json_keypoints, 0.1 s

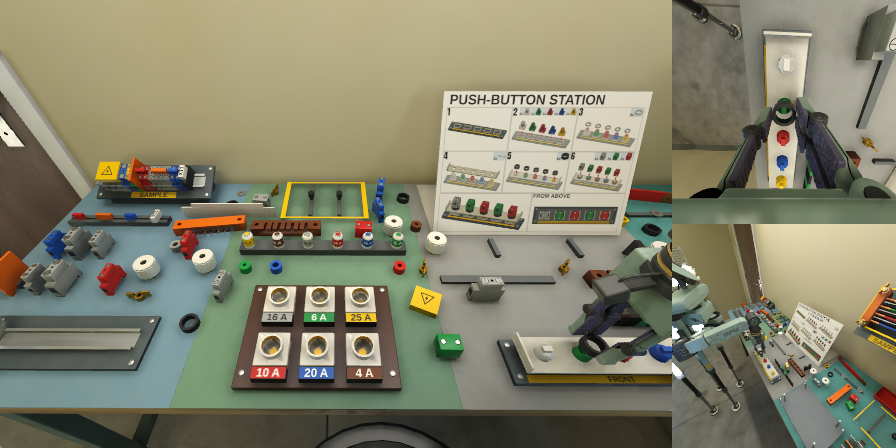R 547 -239 82, 0 1 -100, 91 40 0, 30. Base. Camera 232 31 484, 67 27 -69, 38 -93 0
{"arm": {"points": [547.3, -239.9, 202.4, 524.5, -248.8, 82.3, 570.1, -228.6, 82.5]}, "base": [0.0, 0.0, 0.000]}

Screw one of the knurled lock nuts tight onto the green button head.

{"arm": {"points": [547.6, -239.9, 200.4, 529.2, -246.7, 80.3, 566.1, -230.5, 80.5]}, "base": [0.0, 0.1, 0.000]}
